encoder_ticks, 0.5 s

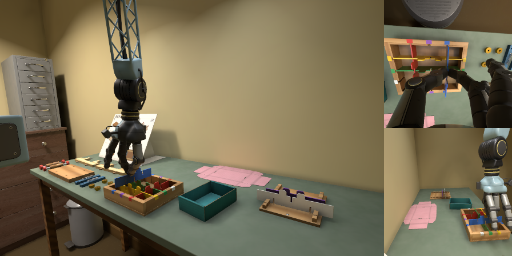R joints 17 35 21 134 -20 15 -66, 503 47 899, -4 12 -99, 7 99 12, 0, tips 0 -12 175, 30 95 176, 0 9 177, -30 96 176. Torso joints 581. Base. Camera 47 -538 1122, 82 56 -13, 55 -83 -5
2243,2450,2289,3573,1823,2224,1296,0,0,-12,175,30,95,176,0,9,177,-30,96,176,581,0,0,2048

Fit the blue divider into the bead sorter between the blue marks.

2217,2454,2257,3589,1808,2164,1308,0,0,1,170,30,95,177,0,-11,168,-30,96,176,581,0,0,2048
